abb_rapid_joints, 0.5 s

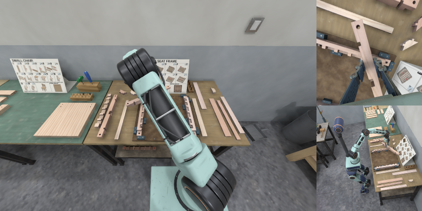R joints -42 52 -29 72 26 62 68, 585 262 113, 1 1 -100, 84 54 1, 31. Torso joints 355. Base. Head 0 49. Camera -2 135 688, 66 0 -75, 0 -100 0
MoveAbsJ [-41.8,51.8,-29.1,72.3,25.8,61.6,67.7], vmax, fine, tool0;
g_MoveTo 31.3;
Set_torso [354.9];
Set_base [0.0,0.0,0.0];
Set_head [0.0,48.8];

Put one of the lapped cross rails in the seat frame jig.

MoveAbsJ [-33.9,56.3,-32.7,64.8,29.4,65.3,79.9], vmax, fine, tool0;
g_MoveTo 22.6;
Set_base [-0.1,0.2,0.0];
Set_head [-0.1,48.6];
